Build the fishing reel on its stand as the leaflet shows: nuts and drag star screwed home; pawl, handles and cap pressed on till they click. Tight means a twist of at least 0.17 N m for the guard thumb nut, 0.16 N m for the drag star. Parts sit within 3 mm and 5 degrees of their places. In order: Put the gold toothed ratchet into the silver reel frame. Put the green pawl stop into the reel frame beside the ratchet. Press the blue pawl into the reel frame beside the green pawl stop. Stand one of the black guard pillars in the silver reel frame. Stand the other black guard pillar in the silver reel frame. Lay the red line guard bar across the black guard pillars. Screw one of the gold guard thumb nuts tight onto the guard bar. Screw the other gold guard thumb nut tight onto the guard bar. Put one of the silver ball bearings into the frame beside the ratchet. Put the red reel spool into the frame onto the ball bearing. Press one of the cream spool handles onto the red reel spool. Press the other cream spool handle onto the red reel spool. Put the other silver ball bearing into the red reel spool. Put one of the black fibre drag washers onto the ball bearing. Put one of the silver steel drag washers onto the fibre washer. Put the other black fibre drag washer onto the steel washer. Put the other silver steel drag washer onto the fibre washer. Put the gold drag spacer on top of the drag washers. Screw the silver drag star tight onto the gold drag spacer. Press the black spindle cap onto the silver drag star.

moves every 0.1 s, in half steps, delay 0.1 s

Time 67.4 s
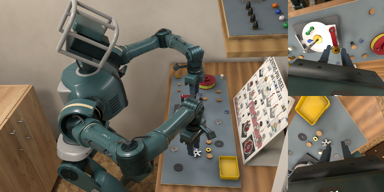C537 R522722450500600500439500421033e473660394 L534719534500600500536500593035e505676603

L500500500501390502500
L500500500501390502500
L500500500501390502500e499492502
L500500500502390499500
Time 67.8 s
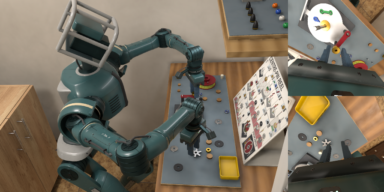C537 R522722450500600500439500421033e473660394 L534719534500600500455500589035e505675603

L500500500502392499500
L500500500501392502500
L500500500501390502500e498494501
L500500500500392500500
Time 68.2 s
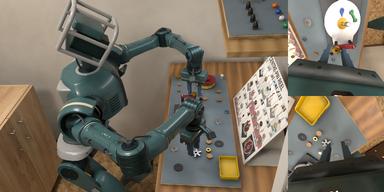C537 R522722450500600500439499421033e473660394 L534719534500600500407500536035e505675603

L500498500500392500500
L500498500501392502500
L500502500501390502500
L499500498500390500500e500492500
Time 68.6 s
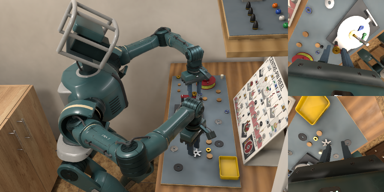C537 R522722450500600500439500421033e473661394 L534719534500600500410500456035e505674603

L498500501500392500500
L498500501501390502500
L500502500501392502500
L502500499500390500500e499490498
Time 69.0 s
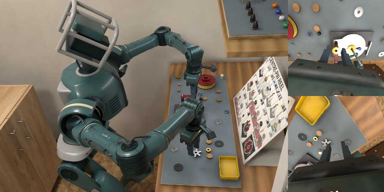C537 R522722450500600500439500421033e473660394 L534719534500600500473500404035e504673603

L500500500500392500500
L500498500501390502500
L500500500501390502500
L500500500500392500500
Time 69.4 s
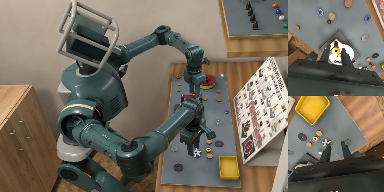C537 R522722450500600500439500421033e473661394 L534719534500600500553500415035e504672603

L500500500500392500500e499492502
L500500500500392500500
L500500500500398500480
L500502500501436502500
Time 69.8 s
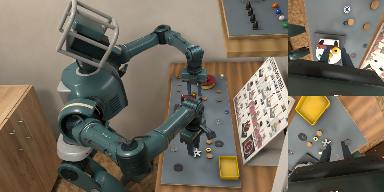C537 R522722450500600500439500421033e473660394 L534719534500600500598500482035e504670604

L500500500500474500500
hold
L502500499500500500500
hold
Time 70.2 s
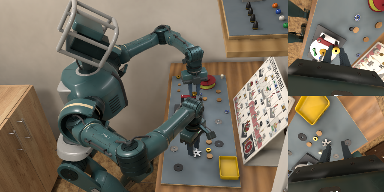C537 R522722450500600500439500421033e473660394 L534719534500600500599500512023e504671604

hold
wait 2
L502500499500546500500e500498500
L502500499499592498500
L502500499499608498500
